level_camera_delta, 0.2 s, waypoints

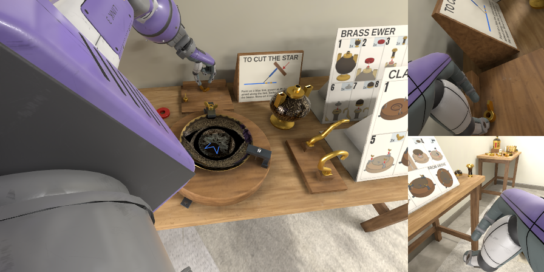R 419 379 -81, 0 79 61, 94 -21 26, 8, tips 15 30 124, 16 63 126, 6 43 74, -10 40 66. L 3 426 644, 0 100 0, -93 0 -36, 16, tips 15 -25 124, 15 -68 125, 6 -44 74, -10 -40 66. Base. Head 56 50. Camera 483, 0 77 64, 100 0 0

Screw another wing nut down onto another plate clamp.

R500500500500499499499t500500500i500500500m500500500r500500499 L500520500501502500501t499500500i500500500m501500500r500500499 B500500500 E499500
